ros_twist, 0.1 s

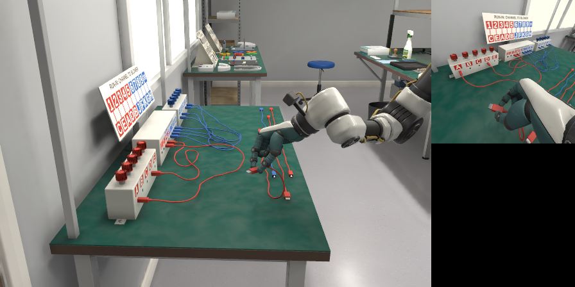R 464 -489 119, 52 -9 -85, -15 -99 1, 5, tips 16 32 124, 16 59 126, 7 45 62, -10 43 56, -22 42 51. Base. Camera 1118 108 507, -61 -71 -35, -75 66 -1

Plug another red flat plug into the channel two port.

twist: {linear: {x: -0.045, y: -0.087, z: 0.026}, angular: {x: 0.01, y: -0.02, z: -0.71}}
gripper: {position: 0.000}
thumb: {thumb_x: 0.000, thumb_y: 0.000, thumb_z: 0.000}
index: {index_x: 0.000, index_y: 0.000, index_z: 0.000}
middle: {middle_x: 0.000, middle_y: 0.000, middle_z: 0.000}
ring: {ring_x: 0.000, ring_y: 0.000, ring_z: 0.000}
little: {little_x: 0.000, little_y: 0.000, little_z: 0.000}
cmd_vel: {linear: {x: 0.000, y: 0.000}, angular: {z: 0.00}}
